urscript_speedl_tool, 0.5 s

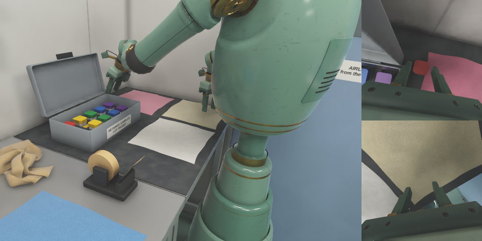R 158 394 1006, 0 100 0, 72 0 69, 49. L -276 371 1066, -39 91 16, 38 1 92, 47. Base. Camera 455, 4 42 91, 100 -9 0

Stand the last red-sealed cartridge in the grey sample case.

speedl(in_tool([0.000, 0.000, 0.000, 0.00, 0.00, 0.00]), a=5) # right
rq_move(141) # right
speedl(in_tool([-0.002, 0.001, 0.014, 0.00, 0.00, 0.00]), a=5) # left
rq_move(146) # left
set_base([0.000, 0.000, 0.000])
